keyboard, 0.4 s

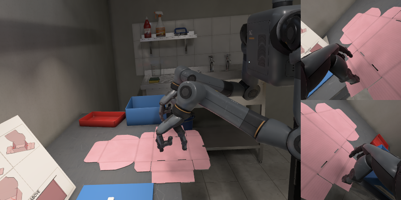R 74 386 1149, 16 99 1, -99 16 -2, 46, tips 17 4 124, 27 89 125, 6 44 75, -13 40 67. L 50 388 800, 15 99 -2, 97 -15 -18, 46, tips 16 -4 124, 27 -89 125, 6 -44 75, -13 -40 67. Base. Camera 469, -2 25 97, 100 7 0

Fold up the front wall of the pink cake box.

L> x1 B -64 2 -2.8
